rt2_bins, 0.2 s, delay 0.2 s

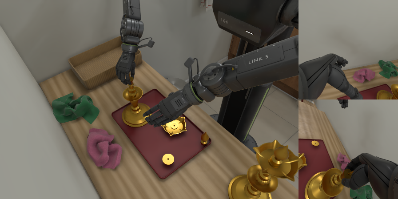R 526 -175 1083, -2 -1 -100, 88 47 -2, 19, tips 11 23 104, 18 55 106, 3 55 106, -10 49 102, -23 51 92. L 573 79 1178, 6 -64 -77, -100 -9 0, 81, tips 13 10 103, 18 -89 104, 3 -89 105, -11 -90 102, -24 -88 86. Base. Camera 815 431 1696, -34 -57 -75, -80 59 -8

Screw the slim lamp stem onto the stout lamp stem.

0 128 128 128 128 128 57 242 128 128 128 128 128 128 128 128 128 128 128 128 128 128 128 128 128 128 128 128 128 0 128 128 128 128 128 128 128 128 128 128 128 128 128 128 128 128 128 128
